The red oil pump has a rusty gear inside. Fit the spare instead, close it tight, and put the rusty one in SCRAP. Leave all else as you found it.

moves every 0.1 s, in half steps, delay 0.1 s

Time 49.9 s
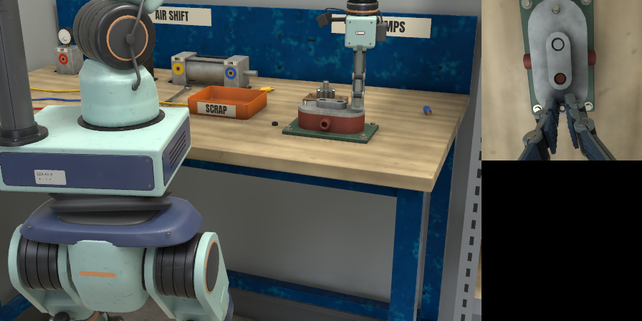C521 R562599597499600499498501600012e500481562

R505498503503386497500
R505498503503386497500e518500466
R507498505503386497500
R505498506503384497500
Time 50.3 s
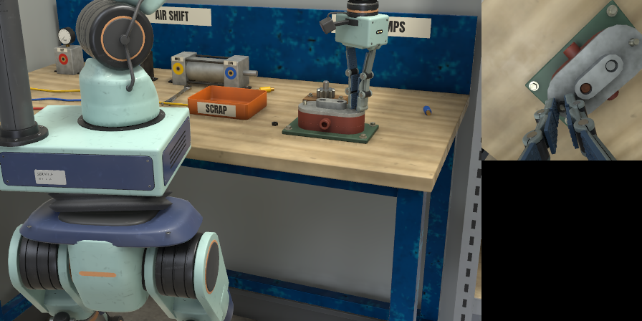C521 R563599597499600499423500564012e503481556

R505496506503384497500
R504496507503384497500
R504496507504384499500
R501496507504384499500e521508463
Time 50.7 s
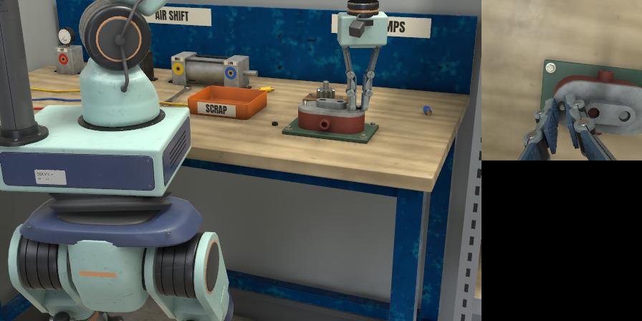C521 R563599597500600499402499482012e507482550

R501496507504384499500
R501496507504384499500
R498496507502386499500
R498496507502386499500
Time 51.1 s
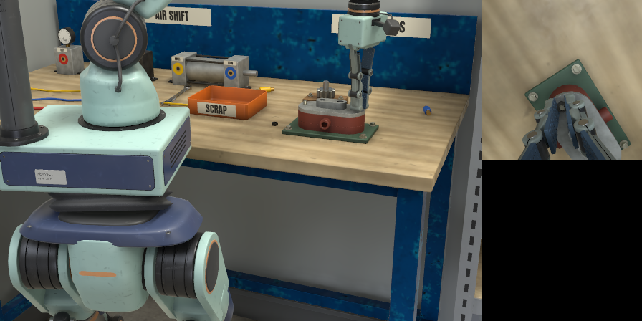C521 R564599597500600499451499413012e511485543

R497496505503394500500
R497496505503432500500
hold
R497496503503496500500
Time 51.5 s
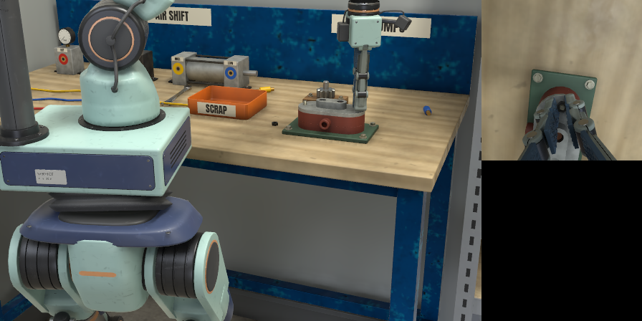C521 R564599597500600499500499400012e514486540

hold
R497496503503500500510
R497496503501500502507
hold
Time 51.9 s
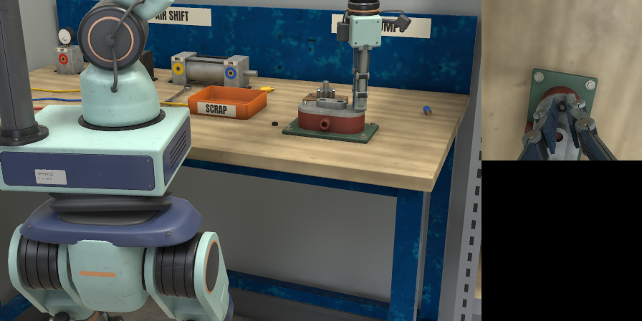C521 R563598598500600500501500400019e513486540

hold
R500502500500510500500
R498500501500550500500
R498500501500592500500e486488517
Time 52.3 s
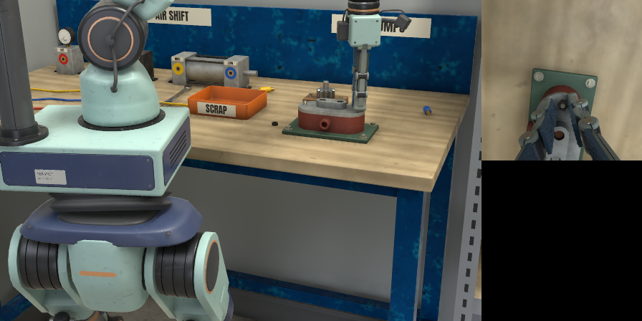C521 R563599598500600500485500401019e513486541

R500500500500612500500
R502500499500614500500
R500500500500612503500
R500500500500614503500
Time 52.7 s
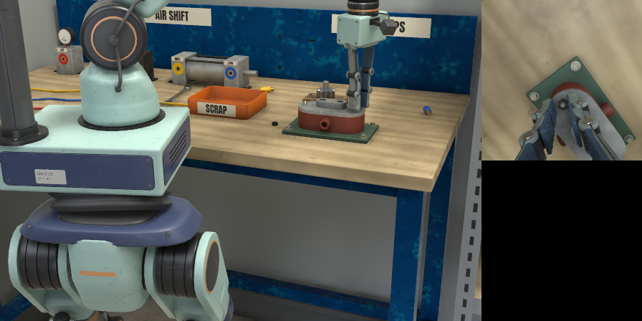C521 R563599598500600500410500456019e509483546

R501500502498614501500
R500500500500614500500
R500500500500614500500
R500500500498612501500
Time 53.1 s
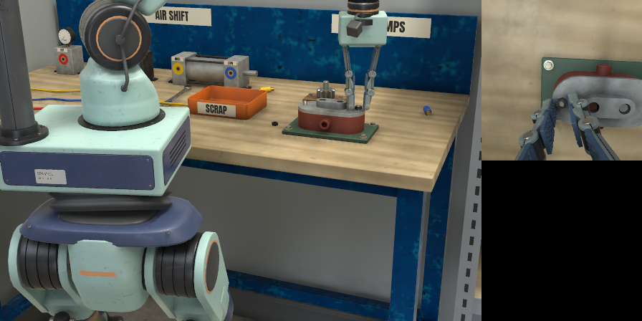C521 R563599598500600500409500541019e505481553

R501500502498616501500e487498524
R500500500500614500500
R500500497500614500500
R500500500501614502500
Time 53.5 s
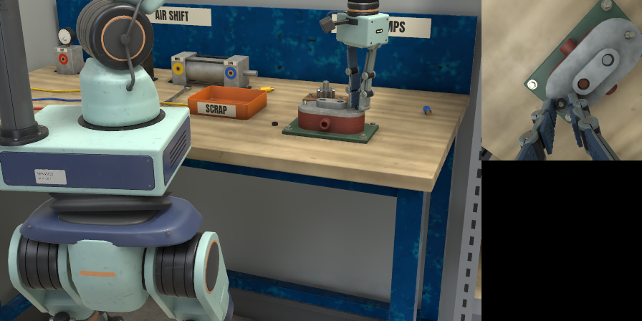C521 R563599598500600500473500596019e501480559

R500500500500612503500
R500500500498614501500
R500500500500616500500
R500500500500614500500
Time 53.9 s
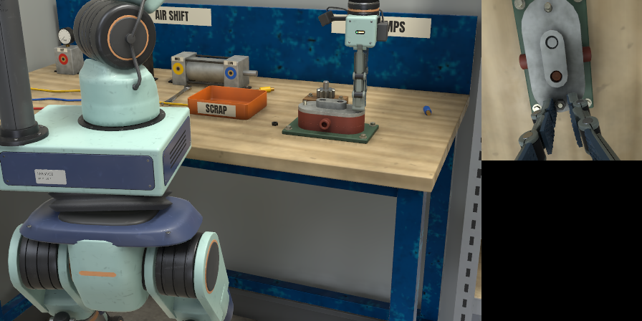C521 R563599598500600500546500589019e497481565

R500500500500614500500
R500502500498616501500e487504524
R500502500498616501500
R500500500500614500500
